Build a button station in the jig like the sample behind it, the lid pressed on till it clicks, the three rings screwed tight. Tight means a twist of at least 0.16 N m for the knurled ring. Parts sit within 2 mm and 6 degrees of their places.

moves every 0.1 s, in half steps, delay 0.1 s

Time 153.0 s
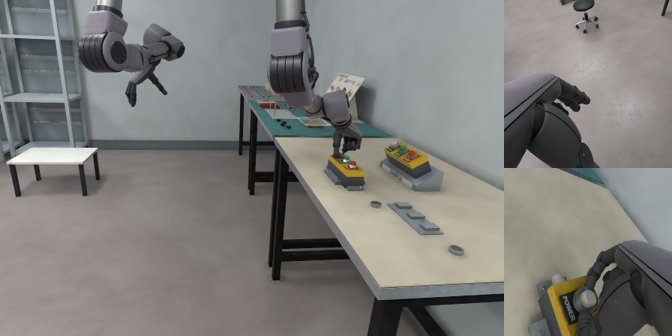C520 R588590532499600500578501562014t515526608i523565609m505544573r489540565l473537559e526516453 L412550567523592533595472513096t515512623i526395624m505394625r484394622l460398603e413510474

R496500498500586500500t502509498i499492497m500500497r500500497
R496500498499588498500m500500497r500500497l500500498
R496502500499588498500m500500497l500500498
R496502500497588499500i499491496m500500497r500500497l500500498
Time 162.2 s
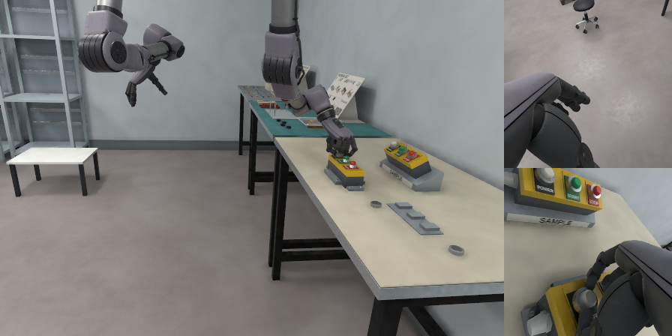C520 R586590532501600501560500420013t514527608i523565609m505544564r488541557l473539552e529513488 L412550567523592533595472513096t515512623i526395624m505394625r484394622l460398603e413510474

R498500501497574502500
R498500501498542504500m500500499r500501499l500501499
R500500500499514503500
hold
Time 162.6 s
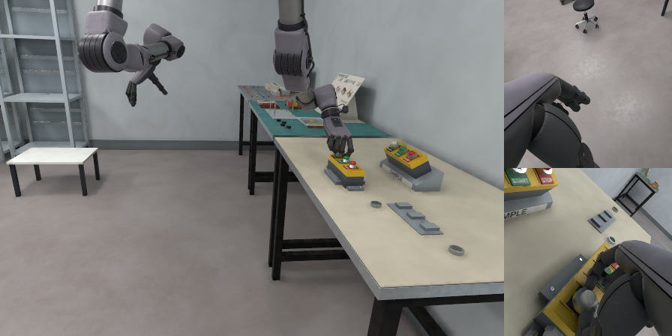C520 R586590532501600500530500405013t514527608i523565610m505545563r488542556l472540551e535509496 L412550567523592533595472513096t515512623i526395624m505394625r484394622l460398603e413510474

hold
R500500500500492500500t502505499i500495498
R501500497500478500500t500501500i500499500
R501502497501440502500t500499500i500501500
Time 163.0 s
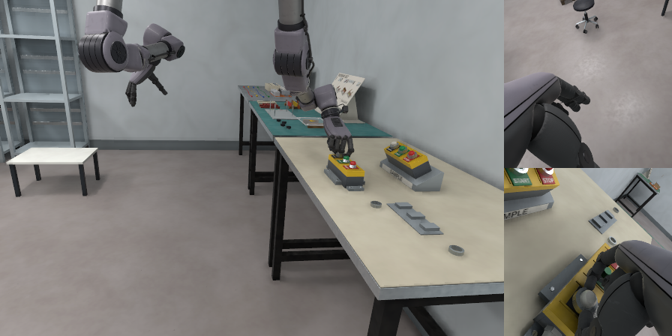C520 R586590532501600500537500407014t515526608i523565610m505545562r488543556l472540550e533510495 L412550567523592533595472513096t515512623i526395624m505394625r484394622l460398603e413510474

R503502498501402502500
R502502496500384500500t500499500i500501500
R504502495499378498500t499499500i500501500
R505502497502378499500t499497500i500503500
